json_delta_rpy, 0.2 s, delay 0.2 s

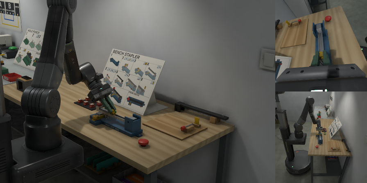R 411 -12 78, 13 -70 -70, -99 -2 -17, 12. Base. Camera -596 -1212 668, 67 68 -30, 72 -70 2

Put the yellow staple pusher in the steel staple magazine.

{"arm": {"position": {"x": 2.5, "y": 0.3, "z": -1.5}, "rotation": {"roll": -0.2, "pitch": 3.8, "yaw": -0.1}, "grip": 0.07}}
